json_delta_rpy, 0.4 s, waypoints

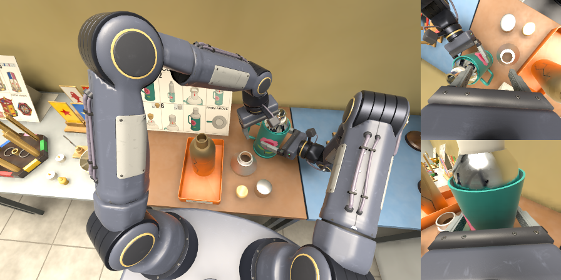R 539 -125 105, 45 85 -27, 88 -47 0, 103. L 456 -59 240, 6 -26 -96, -51 82 -26, 84. Base. Head 13 58. Camera 40 15 798, 52 12 -85, 22 -97 0

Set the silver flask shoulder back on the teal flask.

{"right": {"position": {"x": 0.0, "y": -0.1, "z": -0.1}, "rotation": {"roll": -0.3, "pitch": 0.3, "yaw": -0.8}, "grip": 0.85}, "left": {"position": {"x": -21.7, "y": 17.7, "z": -84.6}, "rotation": {"roll": 13.0, "pitch": -0.8, "yaw": -49.5}}, "base": {"forward": 0.4, "left": -0.6, "turn_left": 0.0}, "head": {"pan": -0.2, "tilt": -0.1}}
